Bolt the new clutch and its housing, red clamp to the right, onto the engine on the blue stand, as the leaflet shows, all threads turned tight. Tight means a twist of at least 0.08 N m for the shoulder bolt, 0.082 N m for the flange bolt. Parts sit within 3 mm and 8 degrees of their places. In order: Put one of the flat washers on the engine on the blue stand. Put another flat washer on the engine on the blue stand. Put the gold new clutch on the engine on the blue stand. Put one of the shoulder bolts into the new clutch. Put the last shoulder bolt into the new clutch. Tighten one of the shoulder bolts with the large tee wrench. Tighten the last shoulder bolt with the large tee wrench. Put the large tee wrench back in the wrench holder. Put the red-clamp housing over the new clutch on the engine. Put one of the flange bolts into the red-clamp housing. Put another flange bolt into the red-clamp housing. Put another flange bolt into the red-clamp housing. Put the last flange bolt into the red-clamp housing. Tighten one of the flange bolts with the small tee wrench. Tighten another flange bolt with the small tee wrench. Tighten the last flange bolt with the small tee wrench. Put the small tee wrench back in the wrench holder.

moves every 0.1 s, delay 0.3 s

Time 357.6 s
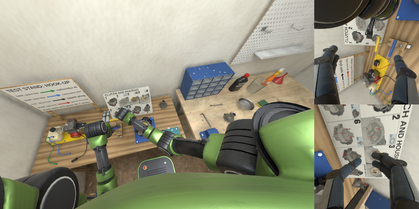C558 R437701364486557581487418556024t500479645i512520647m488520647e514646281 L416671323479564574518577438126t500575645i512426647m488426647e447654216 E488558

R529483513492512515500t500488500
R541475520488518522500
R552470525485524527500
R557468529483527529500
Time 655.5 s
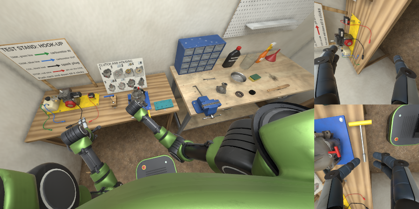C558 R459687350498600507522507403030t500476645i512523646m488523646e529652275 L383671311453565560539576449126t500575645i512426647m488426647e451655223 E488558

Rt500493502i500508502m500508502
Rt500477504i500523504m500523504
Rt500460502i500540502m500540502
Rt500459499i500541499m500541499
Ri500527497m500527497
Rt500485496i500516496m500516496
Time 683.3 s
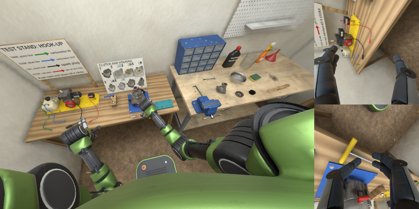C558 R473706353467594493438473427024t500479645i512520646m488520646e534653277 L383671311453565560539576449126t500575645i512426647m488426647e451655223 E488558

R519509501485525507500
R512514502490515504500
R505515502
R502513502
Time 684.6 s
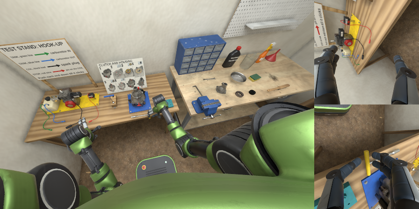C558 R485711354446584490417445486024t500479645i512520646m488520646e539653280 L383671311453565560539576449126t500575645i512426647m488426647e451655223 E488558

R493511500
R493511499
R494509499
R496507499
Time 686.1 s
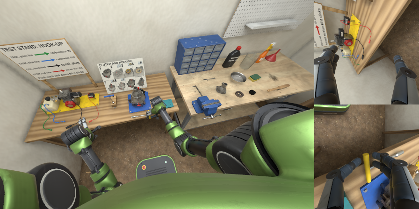C558 R481717354446584490417446486024t500479645i512520646m488520646e537652281 L383671311453565560539576449126t500575645i512426647m488426647e451655223 E488558

Rt500505500i500496500m500495500
Rt500505500i500496500m500495500
Rt500500499i500495500m500500499
Rt500506498i500497499m500495498
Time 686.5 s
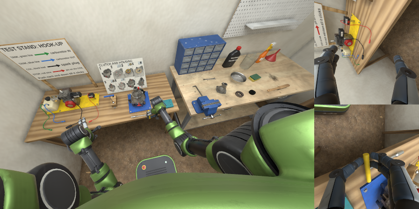C558 R481717354446584490417446486013t500485646i512515646m488514647e537652281 L383671311453565560539576449126t500575645i512426647m488426647e451655223 E488558

Rt500517492i500489495m500487494
Rt500526486i500482491m500480491
Rt500527484i500480490m500478490
Rt500526485i500480490
Rm500478490
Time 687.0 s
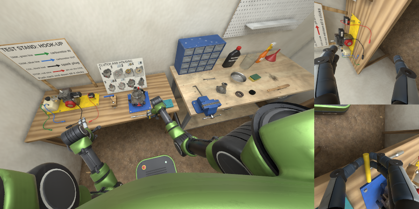C558 R481717354446584490417446486009t500487645i512513646m488513646e537652281 L383671311453565560539576449126t500575645i512426647m488426647e451655223 E488558

Rt500525486
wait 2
R501497499501501499500
R500495499501501497500
R500491499501500494500
R499487500501499492500
R499484500501500490500
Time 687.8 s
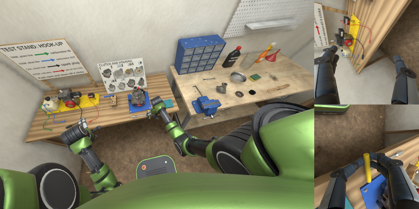C558 R481717354446584490417446486008t500488644i512513646m488513646e537652281 L383671311453565560539576449126t500575645i512426647m488426647e451655222 E488558

R499482500502500489500
R499482500502500488500
R499482500502500488500
R499482500502500488500
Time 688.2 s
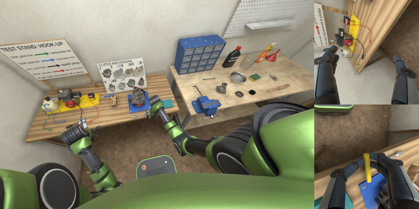C558 R481714354454588491413453485008t500488644i512513646m488513646e535652282 L383671311453565560539576449126t500575645i512426647m488426647e451655223 E488558

R499482501502499488500
R499482502502498488500
R499483503502498488500
R499484505502497489500
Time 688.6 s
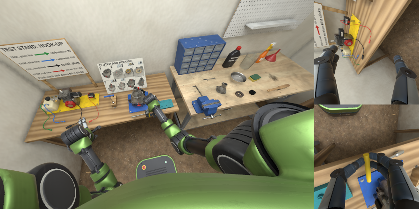C558 R481707355468595494407467484008t500488644i512513646m488513646e531650284 L383671311453565560539576449126t500575645i512426647m488426647e451655223 E488558

R499485507503495489500
R499485508503494489500
R499486508502494490500
R499488507502495491500
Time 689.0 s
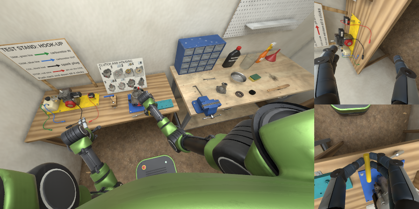C558 R481702356481598495404481481008t500488644i512513646m488513646e527648287 L383671311453565560539576449126t500575645i512426647m488426647e451655223 E488558

R499491505501496493500
hold
R501497501
hold
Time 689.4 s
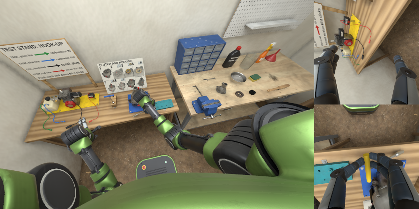C558 R481698359492600497404491475008t500488644i512513646m488513646e523646290 L383671311453565560539576449126t500575645i512426647m488426647e451655222 E488558

hold
R501498500501499499500
R500496501502498497500
R500492504503496495500
R499490505504495492500
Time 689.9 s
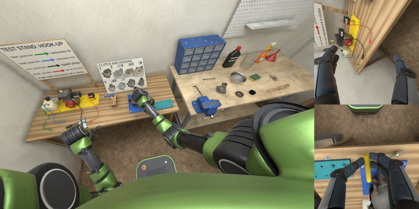C558 R481697360495600497404495473008t500488644i512513646m488513646e522646290 L383671311453565560539576449126t500575645i512426647m488426647e451655222 E488558

R499488507504494490500
R499487507504494489500
R499486507505493489500
R499487506505493489500
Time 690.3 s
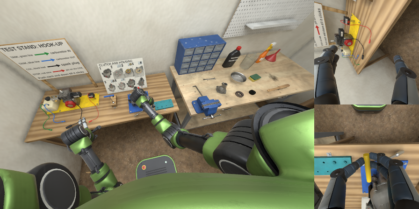C558 R481695361500600500405500469008t500488644i512513646m488513646e521645291 L383671311453565560539576449126t500575645i512426647m488426647e451655222 E488558

R499488506505493490500
R499488506505493490500t500524487i500479490
R499489505505493490500
R499489504506492489500
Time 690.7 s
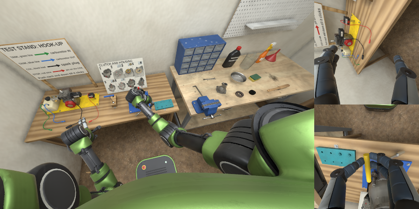C558 R480691364513599505408514462008t500488644i512513646m488513646e517643292 L383671310453565560539576449126t500575645i512426647m488426647e451655222 E488558

R500489503506492490500
R500490502506492490500
R501491501506493490500
R501491500506493490500
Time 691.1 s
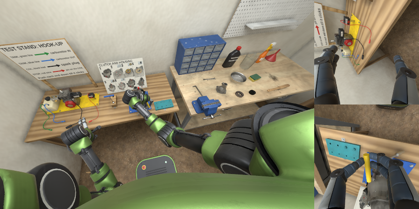C558 R480687366524596513414527456008t500488644i512513646m488513646e514642292 L383671310453565560539576449126t500575645i512426647m488426647e451655222 E488558

R502492499507493490500
R502492499507493491500
R502493498507493491500
R502493498507493491500
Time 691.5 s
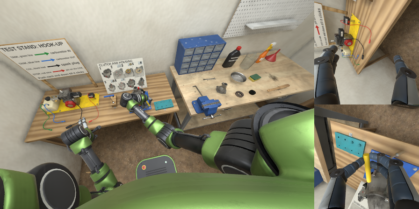C558 R480684367534592521422540451008t500488644i512513646m488513646e513642290 L383671311453565560539576449126t500575645i512426647m488426647e451655222 E488558

R502494497507493491500
R503494497507493491500
R504495496507493492500
R504496495507493492500
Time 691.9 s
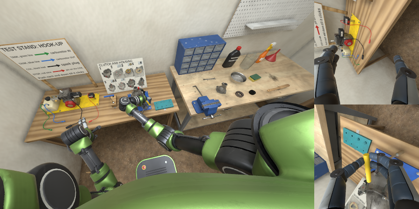C558 R481681367541586532432552449008t500488644i512513646m488513646e513644287 L383671311453565560539576449126t500575645i512426647m488426647e451655223 E488558

R504496494508493492500
R505497494508493492500
R505497494508493492500
R506498494508493493500
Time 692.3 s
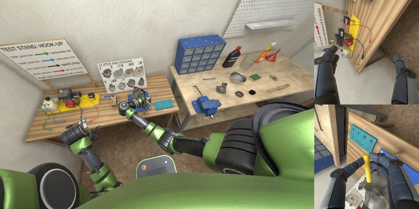C558 R481679366546578542442562448008t500488644i512513646m488513646e515646283 L383671311453565560539576449126t500575645i512426647m488426647e451655223 E488558

R506498493508493493500
R507499492508493493500
R507499492508493493500
R507499492508493494500
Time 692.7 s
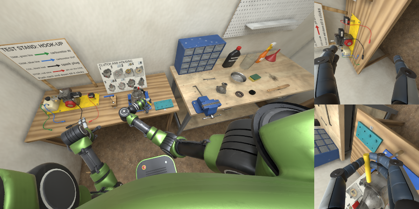C558 R483678365549569553452572450008t500488644i512513646m488513646e519648279 L383671311453565560539576449126t500575645i512426647m488426647e451655223 E488558

R507498493507494494500
R506495494506495495500t500524488i500478489m500477489
R504492495
R502488497503498498500
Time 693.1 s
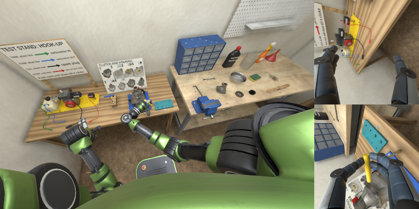C558 R485678363549560563462580453008t500488644i512513646m488513646e524651274 L383671311453565560539576449126t500575645i512426647m488426647e451655223 E488558

R502487498
R502489499
hold
R501496499
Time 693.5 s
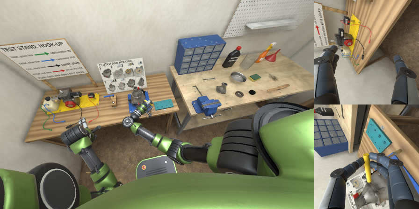C558 R486675361549554568468584456008t500488645i512513646m488513646e527652271 L383671311453565560539576449126t500575645i512426647m488426647e451655223 E488558

hold
hold
hold
hold
